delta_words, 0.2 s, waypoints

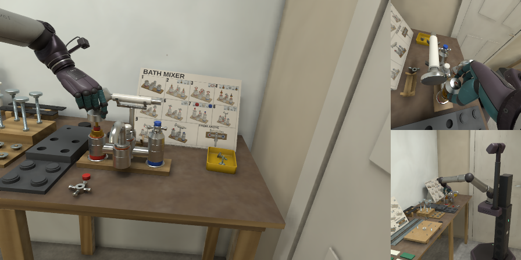R -262 238 658, 16 97 21, 87 -4 -49, 28, tips 15 16 124, 16 74 125, 7 45 63, -10 43 56, -22 41 51. Base. Camera 407, 4 36 93, 99 -12 0

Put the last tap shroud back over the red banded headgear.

R down 8 tipaway 0 close 15t501516498i502484497m500499500r500500500l501499500 B500500500
